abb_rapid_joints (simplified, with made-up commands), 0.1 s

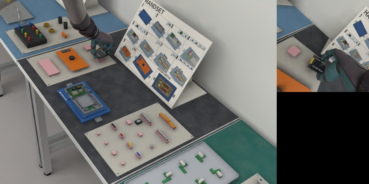R joints -8 78 19 76 59 -24 -63, 648 198 49, 0 0 -100, 100 6 0, 47, tips 15 16 124, 24 78 125, 6 78 125, -10 41 57, -22 41 51. Torso joints 864. Base. Camera -64 -952 979, 48 59 -64, 81 -58 7
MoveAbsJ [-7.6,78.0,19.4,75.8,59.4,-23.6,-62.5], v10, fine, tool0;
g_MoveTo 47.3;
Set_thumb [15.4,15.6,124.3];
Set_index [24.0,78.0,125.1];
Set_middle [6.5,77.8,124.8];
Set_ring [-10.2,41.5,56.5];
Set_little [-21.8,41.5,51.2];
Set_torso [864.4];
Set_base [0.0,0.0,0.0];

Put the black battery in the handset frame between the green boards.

MoveAbsJ [-6.1,77.0,20.1,78.5,56.3,-24.4,-60.3], v150, fine, tool0;
g_MoveTo 32.8;
Set_thumb [16.1,29.6,122.3];
Set_index [23.4,70.9,124.2];
Set_middle [6.2,69.6,123.0];
Set_ring [-10.2,43.5,55.5];
Set_little [-21.5,41.6,50.7];
